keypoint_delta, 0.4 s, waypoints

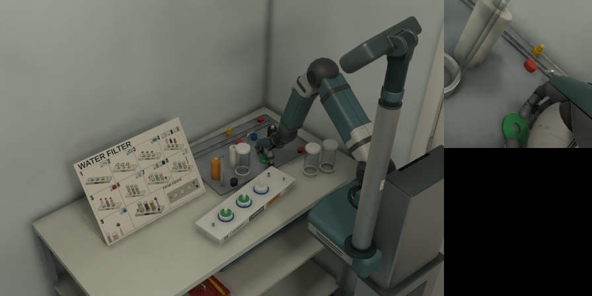R 155 1378 1714, 0 100 0, -50 0 87, 20, tips 17 22 106, 17 70 108, 6 44 67. Base. Camera 1378, -1 61 79, 100 1 0

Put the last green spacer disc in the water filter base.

R501484498493500513508500487t500502499i500495499m500500498
